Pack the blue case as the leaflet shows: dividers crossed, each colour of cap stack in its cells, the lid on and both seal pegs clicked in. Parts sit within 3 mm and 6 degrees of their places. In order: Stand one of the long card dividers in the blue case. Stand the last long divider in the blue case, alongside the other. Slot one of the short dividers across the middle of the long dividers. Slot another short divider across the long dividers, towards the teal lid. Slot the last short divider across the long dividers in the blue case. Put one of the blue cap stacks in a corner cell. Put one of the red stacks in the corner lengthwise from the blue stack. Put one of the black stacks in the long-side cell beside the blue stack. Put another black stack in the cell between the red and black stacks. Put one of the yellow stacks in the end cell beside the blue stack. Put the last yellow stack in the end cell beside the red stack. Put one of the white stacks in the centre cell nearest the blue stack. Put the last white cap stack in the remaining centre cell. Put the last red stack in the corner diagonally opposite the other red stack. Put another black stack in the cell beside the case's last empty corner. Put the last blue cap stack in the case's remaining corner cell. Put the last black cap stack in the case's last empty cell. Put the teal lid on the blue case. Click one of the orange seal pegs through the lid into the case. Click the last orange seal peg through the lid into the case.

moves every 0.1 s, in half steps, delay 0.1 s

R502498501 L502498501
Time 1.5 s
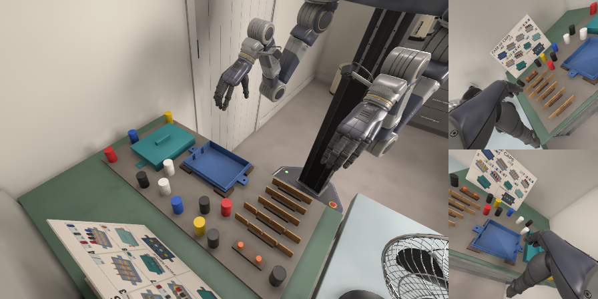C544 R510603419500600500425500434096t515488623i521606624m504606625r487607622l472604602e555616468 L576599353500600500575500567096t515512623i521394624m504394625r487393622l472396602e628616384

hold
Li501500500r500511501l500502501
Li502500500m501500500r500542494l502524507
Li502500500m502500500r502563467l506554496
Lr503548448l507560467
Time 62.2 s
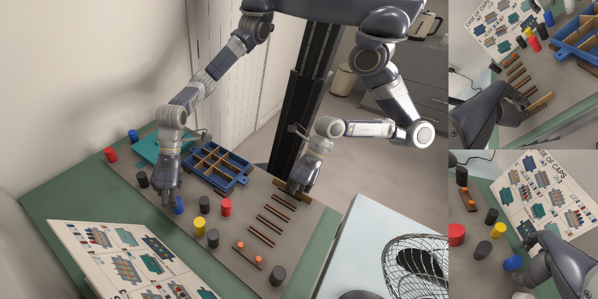C544 R464639343501600500486500401056t515511624i524582625m506582625r490540566l478539560e479600445 L561652360500600500562500579000t515461624i525448626m507447626r490460565l478461559e656612387

L482434510500514500500r500500497l501499497
L464426515500530500500i497512495r500500497
L443448522500546500500r500500497l500500498
L428478527500556500500r500500497l500500498
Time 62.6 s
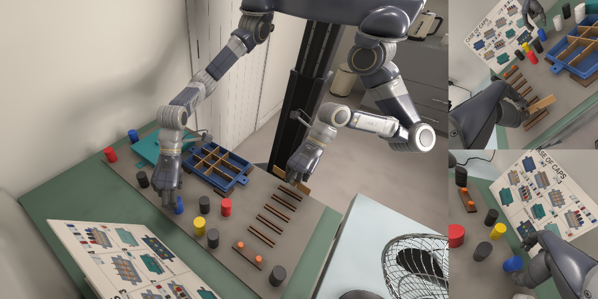C544 R464639343500600499486499401056t515511624i524582625m506582625r490540566l478539560e480600445 L556639363500600500573500568000t515461624i523449626m508448625r491460561l479460555e652611381

L424494528500560500500
L424498528500560500500i498511496r499499497l500499498
L423498531500560502500
L423498531500562502500
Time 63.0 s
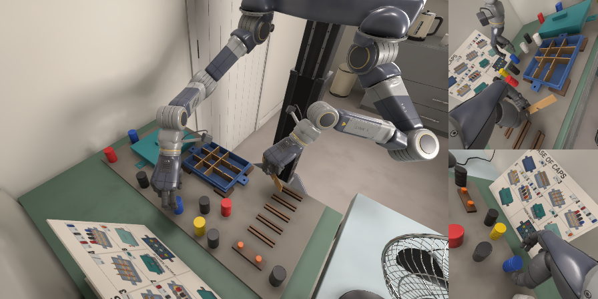C544 R464639343500600499486499401056t515511624i524582625m506582625r490540566l478539560e480600445 L539637369501600500596499529000t515461624i525450626m508448625r490459558l479459552e641606367

L424500528500562502500t503479492i496509497r500499499l500499499
L424500528500560502500e422462451
L424500528500560502500
L424502526500560502500r500498499
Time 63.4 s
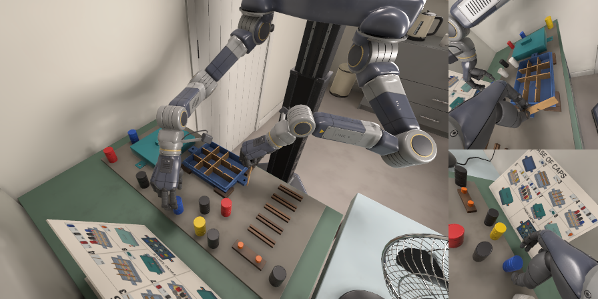C544 R464639343500600499486499401056t515511624i524582625m506582625r490540566l478539560e480600445 L522637375501600500599499483000t515462625i524450625m508448625r490459557l478458551e625599355

L426502526500558502500
L434504524500554502500
L453508519499540502500
L472510513499524502500
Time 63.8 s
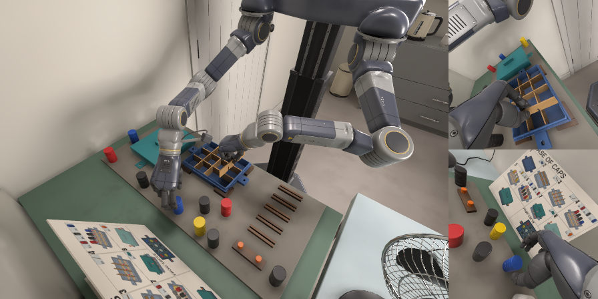C544 R464639343500600499486499401056t515511624i524582625m506582625r490540566l478539560e480601445 L507638380501600501583500444000t515462625i524450625m508448625r490457556l478458551e605594351

L489508507500510500500t505479491
L499502502
L502500501500500502500
hold
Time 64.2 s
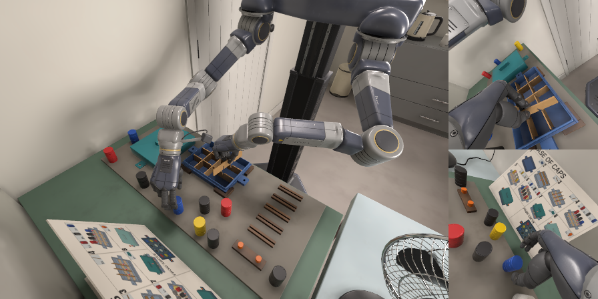C544 R464639343501600499486499401056t515511624i524582625m506582625r490540566l478539560e480601445 L504639381501600500579500438000t515462624i524450625m508448625r490457556l478458551e599594352

hold
hold
L500498502i498507497m497511494l501501501
hold
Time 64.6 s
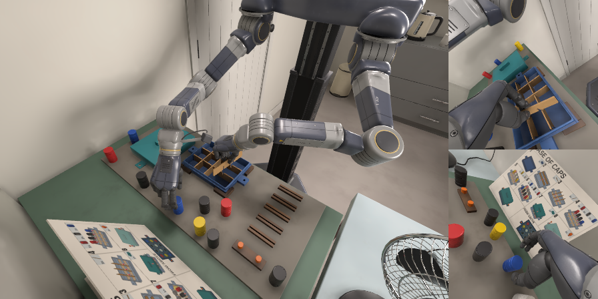C544 R464639343501600499486499401056t515511624i524582625m506582625r490540566l478539560e480601445 L504640381500600500579500438000t515462624i524450625m508448625r490457556l478458551e599594352

hold
Ll501501501
hold
Li498505498l501501501
hold
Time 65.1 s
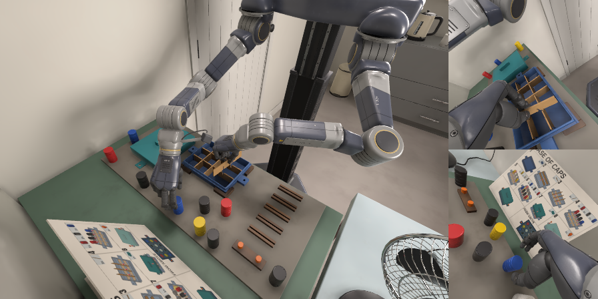C544 R464639343501600499486499401056t515511624i524582625m506582625r490540566l478539560e480601445 L504639381500600500579500438000t514462624i524451625m505448625r490457556l479460552e599594352

hold
hold
R500512502t500509500i500492500m500492500 L500502500502492500500
R499526502502500500500t500512500i500488500m500488500 L498504500506484501500
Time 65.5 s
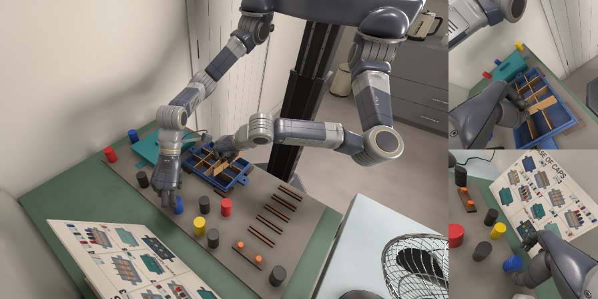C544 R464639343500600499486499401055t515512624i524581625m506582625r490540566l478539560e480601445 L504639381500600501579500439000t514462624i524451625m505449625r490457556l479460553e599594352

R499532502t500512500i500488500m500488500 L499506502506486501500e509506502
R500528502500502502500t500500499i500499500m500499500 L500508502502490501500
R501516504t500505499i500497499m500498499r500500499l500500499 L500512502
Rt501513497i499493498m500494498r500500497l501500497 L500518502500498500500
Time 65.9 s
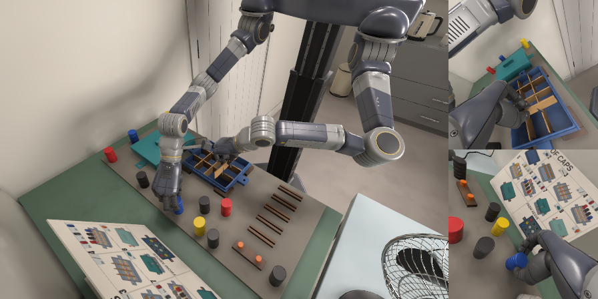C544 R464646343500600500485500401035t515522624i524571625m506571625r490540566l478539560e481602445 L504641381499600504585503447000t514462624i524451625m505449625r490457556l479460553e601595353

Rt502520495i499489498m500490497 L500524502
Rt501517496r500500497l501501497 L502528501
Rt501517496i499491498m500491498r500500497 L502530501
Rr500500497l500500498 L502530501
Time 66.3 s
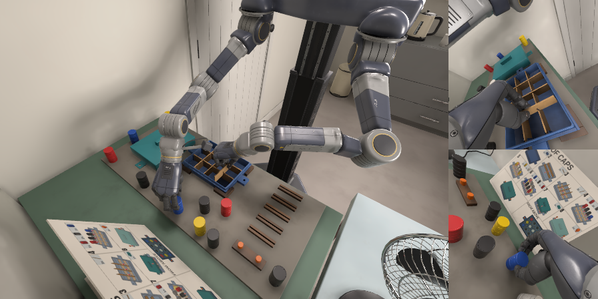C544 R463646343500600500485500401027t515526624i524568625m506569624r490540562l479540556e481602445 L504647381499600504585503447000t514462624i524451625m505449625r490457556l479460553e601598354

Rr500500497l500500498 L500526502
Rm500491497r500500497l500500498 L502520501
L502510501
Rr500501498l500501498
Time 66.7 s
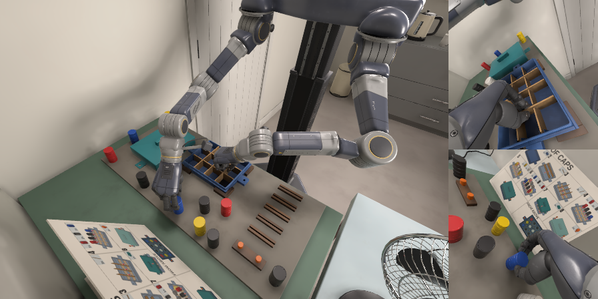C544 R463646343500600500485500401027t515526624i524568625m506569625r490540559l479540554e481602445 L504652381499600504585503447000t514462624i524451625m505449625r490457556l479460553e601601356

L500502502500500500500
hold
Rr499501499l500501499
L502502501
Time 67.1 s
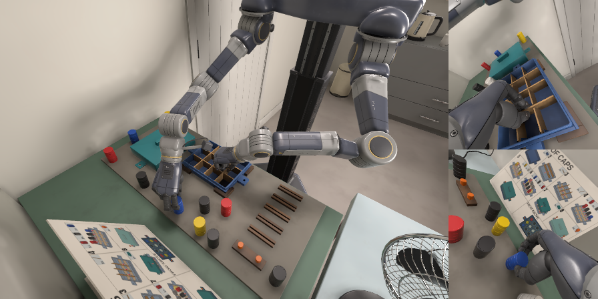C544 R464646343500600500485500401027t515526624i524568625m506569625r490541557l478541552e481602445 L504652382499600504585503447000t514462624i524451625m505449625r490457556l479460553e601601356

hold
Rr500501499
R502496501t501520494i499490497m499490496 Lt504484494i498506498m500508496l500501501
R501480504t502522493i498489497m499489496r500501499 Lt501494498i499502499m500503498
R502460510t502523493i498488497m499487496 L502504501t500501500i500499500m500499500l500499500
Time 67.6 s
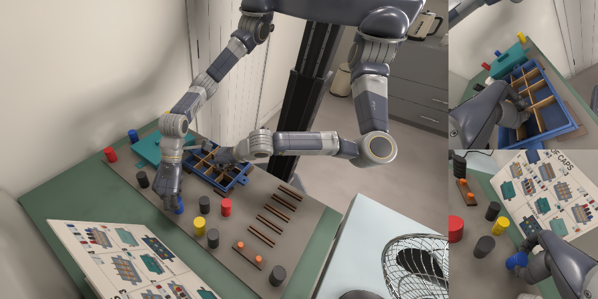C544 R464646343500600500485500401027t515526624i524567625m506568625r490542556l478542551e481602445 L504652381499600504585503447000t514462624i524450625m505449625r490457556l479461553e602601356

R506444534t502524493i498487497 Lt500502500i500498501m500498500l500499499
R511438563t502524492m500487495e478510546 L502502500t501502500i500495501m500496500
R515454591t502523493i499488497m500488496e481528568 Lt501503500i500494501m500495500l501500500
R519474606t501521494i499490497m500490496e494542579 L500492502t501509500i502483500m500490500r500502504l501501502e497492495
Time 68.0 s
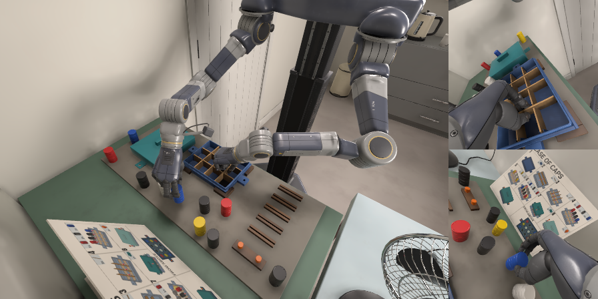C544 R465635350500600500485500401026t515526624i523567625m505568625r490543556l478542551e478603451 L504653381499600504585503447002t514465624i523449626m505446625r490457556l478460552e602601356

R521490614501498498500t501519495i499491498 L500476502t500506500i501481500r500501503l500501505e498484490
R521496616t501517496i499492498m500491497 L502458501t500503500i500489499m501494501r500502506
R522504612t501516496i499493498m501492497 L502444501i500498499m501497500r500501504l500500503
R520506600t501515496m501493497 L505434497500496500500r500500504l501500502
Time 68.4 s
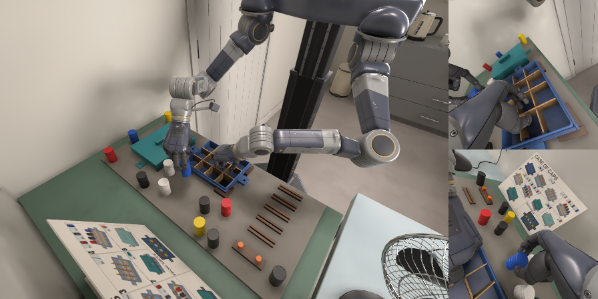C544 R469632374500600499486499401027t515526624i524567625m505568625r490543556l478542551e480614470 L504648381499600504585503447022t515472624i524433626m505436625r490459560l478461556e602598355

R515508572t500514497i499494499m500494498 L516420482500482500500r500500502l501500502e517464477
R509510545t500513497 L531414464500468498500i500501500r500500502
R505508521500500500500t501514496 L545434448498456499500r500500502
R504504507t501513497i499494498 L553462438498448499500r500500502
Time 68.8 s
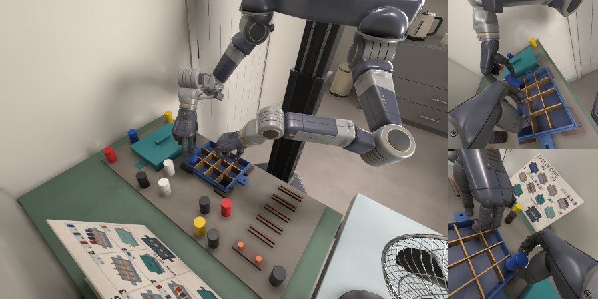C544 R472633390500600499486499401027t515525624i524567626m506568625r490543556l478542551e487622481 L507631377499600504591502458022t515472625i524435625m506435625r490459564l479461559e606591350

Rt501512497 L557484435498444499500r500501501
R502498501502500500500 L555494436497444497500e563496504
Rt501514496i499493498m500492497 L552498440497446497500e553496506
Rt501516496i499492498 L547500446498450499500e545500508
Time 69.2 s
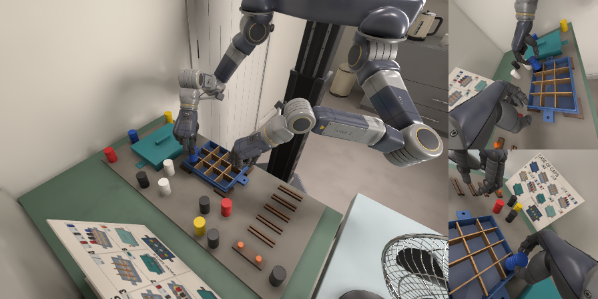C544 R472634391500600500485500401027t515525624i524567625m506568625r490543556l478542551e488622482 L518626363499600501600501498022t515472625i524435625m506435625r490460566l479461559e621590350

Rt501518495m500491497 L535500459498462499500
Rt501519495i499491498 L525498474500476498500
L511498487500488498500
Rt501518495 L503500497
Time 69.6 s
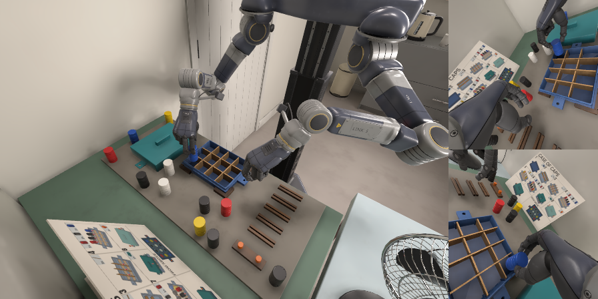C544 R472634391501600500485500401027t515526624i524567625m506568625r490543556l478542551e488622482 L526626353500600500596500527022t515472625i524435625m506435625r490460566l479461559e628590351

hold
Rt502517496i498492498
hold
hold
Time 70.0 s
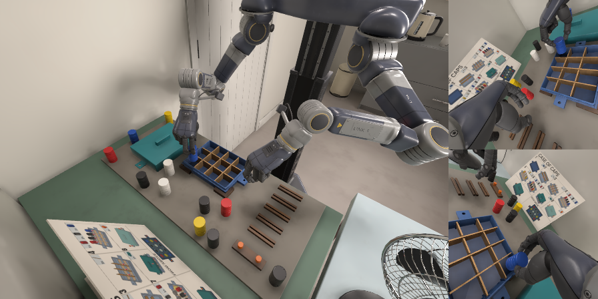C544 R472634391501600500485500401027t515526624i524567625m506568625r490543556l478542551e488622482 L527627353501600500596500529022t515472625i524435625m506435625r490460566l479461559e628590351

R500506502t501515496i499493498m500492497
R500516502498500500500
R501526504t501514496m500493497
R499534504
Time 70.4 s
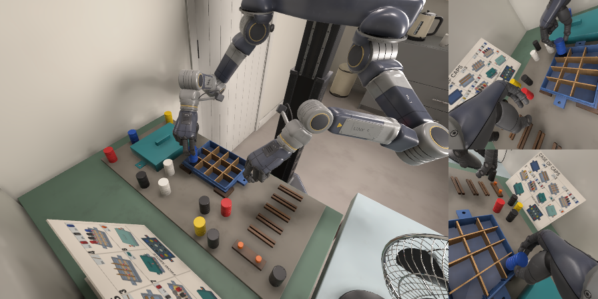C544 R472636391500600500486500401027t515526624i524567625m506568625r490543556l478542551e489623482 L527627353501600500596499529022t515472625i524435625m506435625r490460566l479461559e628590351

R499536502
R500530502t501518495i499492498m500492497
R502522501t501520494i499491497m500491497
R502514501
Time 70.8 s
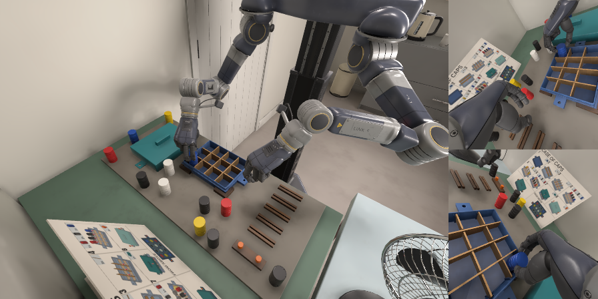C544 R472643391500600499486499401027t515525624i524567625m506568625r490543556l478542551e494626484 L527627353501600500596499529022t515472625i524435625m506435625r490460566l479461559e628590351

R500506502
Rt502520494m499490497
hold
Rt502521494i498490498
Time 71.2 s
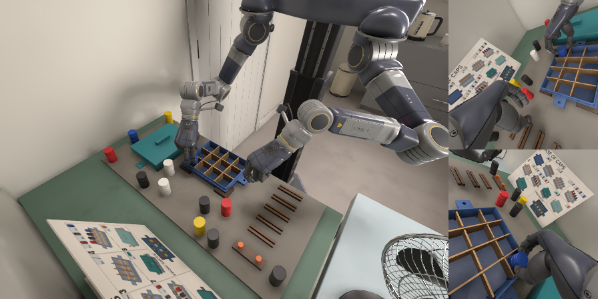C544 R472645391500600499485499401027t515526624i524567625m506568625r490543556l478542551e495626484 L527626353501600500596499529022t515472625i524435625m506435625r490460566l479461559e628590351

hold
hold
Rt501511498i499495499m500495499 L486506495500498500500t500508500i500492500m500492500
R500502502t500499500i500500499m500499500 L470514487500496500500t500517500i500483500m500483500
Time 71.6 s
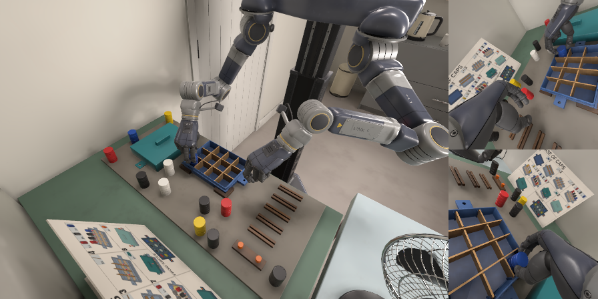C544 R472645391500600499485499401027t515526624i524567625m506568625r490543556l478542551e495626484 L527627353501600500596499529022t515472625i524435625m506435625r490460566l479461559e628590351

R500500502t500499500i500501500m500501500 L449526475500494500500
R500496502t500498500i500503500m500503500 L430534465499492502500
R500490500t500497500i500504500m500504500 L423538463499492502500i500497500e429502494
R500482502t500492500i500508500m500508500r500499502l500499501 L428540466500492500500
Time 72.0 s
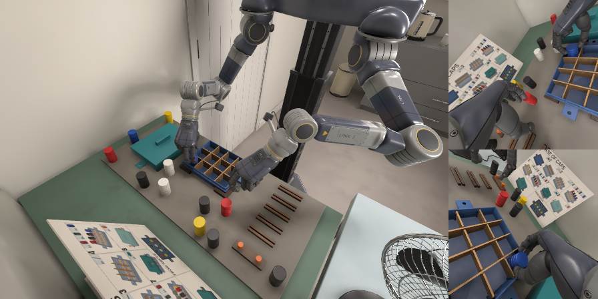C544 R472645391500600499485499401031t515524624i524569625m505570625r490543556l478542551e495626484 L516632347500600500595500533054t515488625i524419626m506419625r490460566l479461559e618592350

R499458506t500490500i500509500m500509500r500497503l500500503e472484496 L449534475500494500500
R491436512500498500500r500498506l500499503e458474496 L470524487
R469426534500494500500m501503500r500499504l501497504e456470504 L488510495
R446430558500492500500r500500503l501498504e459472518 L498502500
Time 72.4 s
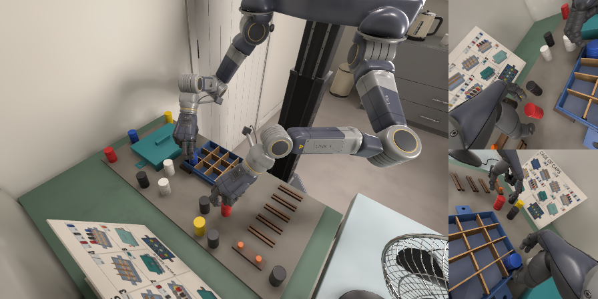C544 R471637392500600499486499401050t515514624i524579625m506580625r490540560l478541554e490623484 L504639341501600501593499536056t515489625i524418626m506418625r490460566l479461559e607592350

R431452574500492500500i500501500r500500502l501499503e470478530
R428478577501492498500r500500502
R443492561502492500500r500500502l500500502
R462498540r500500502
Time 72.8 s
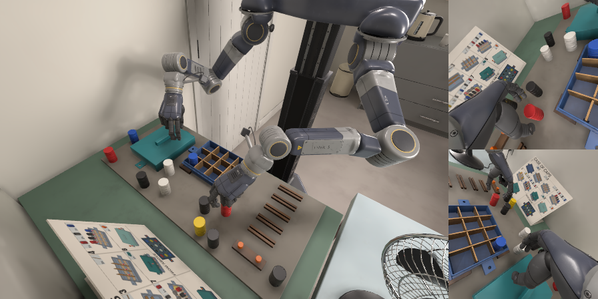C544 R457626406501600499492499400052t515513624i524580625m506580625r490540563l479539558e484619489 L504640341500600500593499536056t515489625i524418626m506418625r490460566l479461559e607592351

R482500521500498500500r500500502
hold
hold
hold
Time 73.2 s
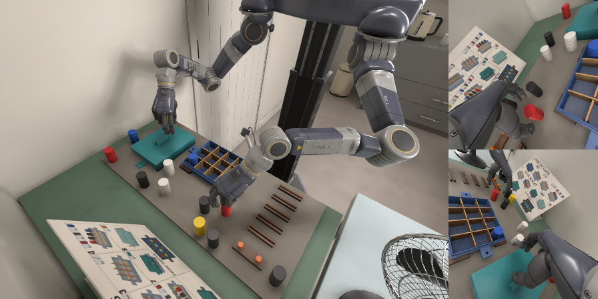C544 R452626412501600499494499400052t515513624i524580625m506580625r490540566l478539559e484618492 L504640341500600500593499537056t515489625i524418626m506418625r490460566l479461559e607592351

hold
R493504481t500498500i500502500m500502500 L500512500498498500500t500491500i500508500m500508500
R480510458500502500500 L500524500t500487500i500512500m500512500
R464516428500504500500 L500528502t500488500i500512500m500512501
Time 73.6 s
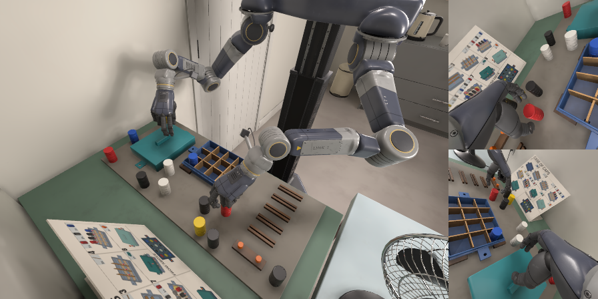C544 R450627409501600499494499400054t515512624i524581625m507581625r490540566l478539559e483618491 L503642341500600499593500537046t515484625i524422626m506423625r490460566l479461559e606593351

R455522406500506500500 L500524502500500502500t500497499i500503499m500501500
R450526395500506502500e459456432 L500516500t501485496i499509498m500507498r500500498l500499499
R447526391499508502500e464452424 L502504500t500497500i500504500m500504500r499500500l500500501
R448528393499508502500e472452416 Lt500498500i500501500m500502500
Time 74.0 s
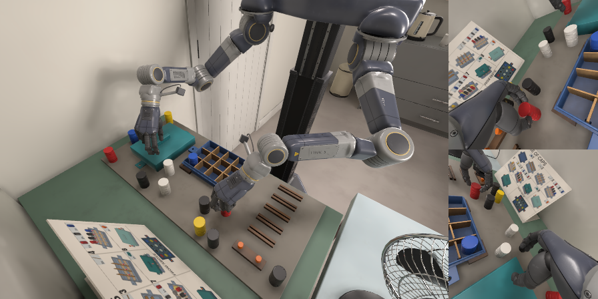C544 R440632388501600501490501400056t515511624i524582625m507582625r490540566l478539559e475611479 L503646341500600500593500537028t515474623i524431625m506431625r490460565l479461559e607595352

R452528402499506502500e482452414 Lt502482495i499508498m500508497r500499499l500500499
R464524426499504502500 Lt504467487i498514495m500514493r500500497l501500497
R479520454 Lt504469488i498515495r500500497
R491512480496502501500 Li498516495m499515494r500500497l501499497
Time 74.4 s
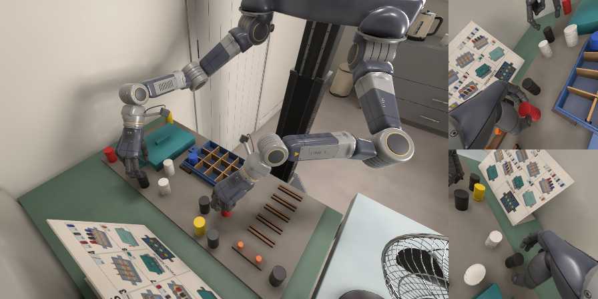C544 R430639370501600501487501401056t515511624i524582625m507582625r490540566l478539559e470600462 L503646341500600500593500537026t515473623i524432625m506432625r490460563l479461558e607595352

L503494503t503471490m499515495r500500497
L500476502t503473490i497515496l500500498
L499454506t503475492i498514497m500513496r500499497l500500498
L499438537t502479493i498511497m500511496l500500498e491474488
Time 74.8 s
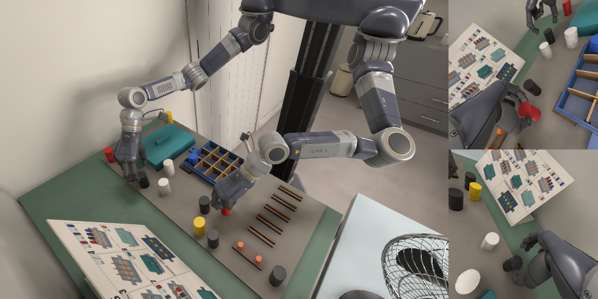C544 R429640368501600499486500401056t515511624i524582625m507582625r490540566l478539559e470599460 L503643341500600500593501538026t515473624i524432625m506432625r490460560l479460555e607595352

L496436571t502482495i499510498m500509497r500499497l500499498e485474489
L493458598t501485496i499508498m500507498l500499498e475490498
L493486609t501487497r500499498e466506506
L494506586t501487497i498507498m500506498l500499499
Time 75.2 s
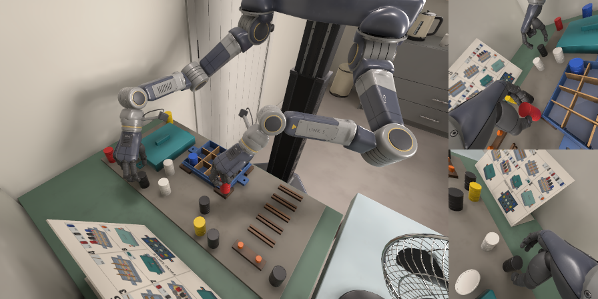C544 R430640368501600499486499401056t515511624i524582625m507582625r490540566l478539559e470599460 L502632358499600500593501537027t515474624i524432625m506432625r490459557l478459552e604591350

L496512552t501486497r500499499l500499499
L500508525t502484496i499508498m500507498r499499499
Lt502483495m500508497
hold
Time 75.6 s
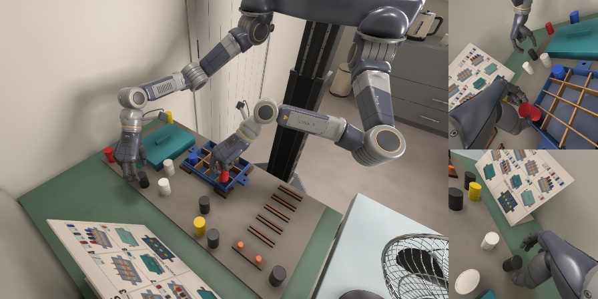C544 R429640368501600499486499401056t515511624i524582625m507582625r490540566l478539559e470600460 L501634368500600500593501538027t515474624i524432625m506432625r490458556l478458551e600593352

Lr500499500
Lt502483495
Lt502482495i498509498
hold
hold
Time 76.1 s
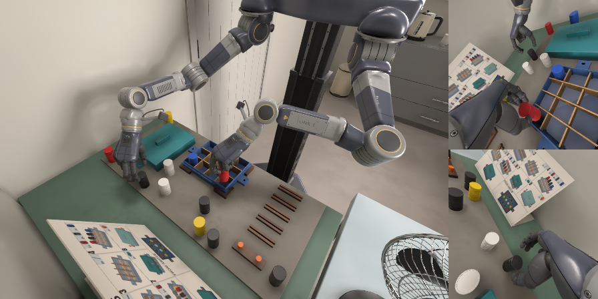C544 R429640368501600499486499401056t515511624i524582625m507582625r490540566l478539559e470600460 L501634368500600500593500537027t515474624i524432625m506432625r490457556l478458551e600593352

R500510502500500502500t500509500i500492500m500491500 L504506501
R500524502t500513500i500488500m500488500 L505516503500500502500
R502530501502502501500t500512500i500488500m500488500 L505526503
R503524503t500509500i500495500m500494500 L506532501499500502500
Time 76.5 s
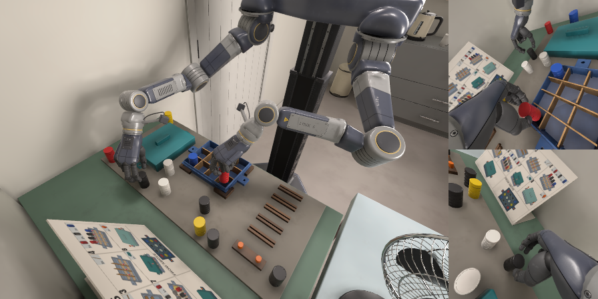C544 R429643368500600500486500401037t515521624i524573625m507572626r490540566l478539559e471600460 L501637368499600500593501537027t515474624i524432625m506432625r490457556l478458551e601595352

R501514504t500502500i500495500m500496500 L506532499
Rt500504499m500496499 L502530501
R502500501t501519494i499490497m499489495r500501498l501501498 L500522502e501506504
Rt503533488i498485495m499484493r500500497 L500512502e500502502
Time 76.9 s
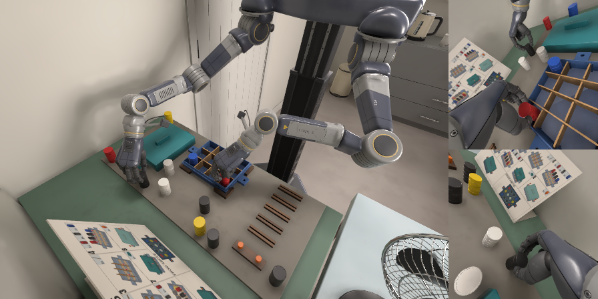C544 R429646368500600500485500401029t516524624i524567625m507569626r490540566l478539559e472601459 L502644368498600499593502537027t515474624i524432625m506432625r490457556l478458551e603599354

Rt502527490i498488496m499486494r500500497l501501497 L502504500
Rt501518495i499493498m500490497r500500497 L502502501
Rt501516495i499494498m500491497r500500497l500500498
Rt500515496r500500497l500500498
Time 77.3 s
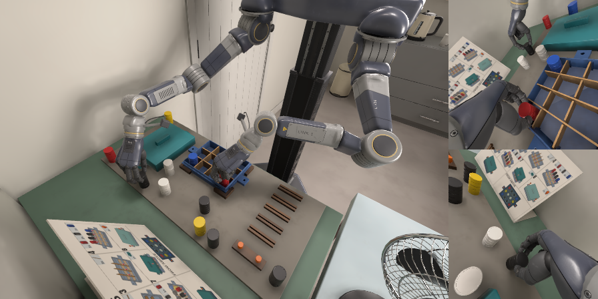C544 R429646368500600501485501401027t516526624i524567625m506568625r490540562l479540556e472601459 L502645368498600499593502537027t515474624i524432625m506432625r490457556l478458551e603599355

Rt500513496i499495498m500492497r500500497l500500498
Rt500513497i499495499r500501497l500501498
Rl500501498
Rt500516496i499493499m500491497r500501498l500501498
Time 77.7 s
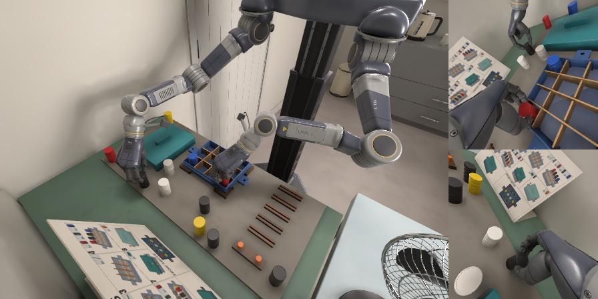C544 R429646368500600501485501401027t516525624i523567625m506568625r490541558l478541553e472601459 L502645368498600499593502537027t515474624i524432625m506432625r490457556l478458551e603599355

R502496501t500517495r500501498l500501498 Lt501487497i499507498m500506498
R502478501t500519495i499491498m500489497 Lt500496499i500502499m500502499
R502454501t501518495i499492498r499501499 L502500501t500501500i500499500m500499500
R514424505 Lt500502500i500498500m500498500
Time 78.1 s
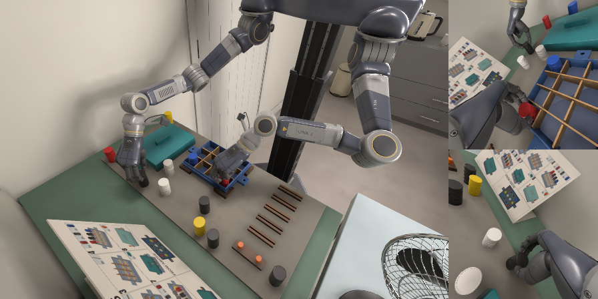C544 R429643368500600501485501401027t515526624i524566625m506568625r490542556l478542551e472601459 L502645368498600499593502537028t515475624i524431625m506431625r490457556l478458551e603599355

R531406511t501516496i499493498r500501500 L502498501t500503500i500497500m500497500
R566422519e494504526 L502492501t500504500i500496500m500496500
R598454530t501518495e507528537 L502480501t500510500i500490500m500490500r500502504l501502504
R617482534500498498500t501520495i499492498e521544538 L506458499m500492500r500501503l500501503
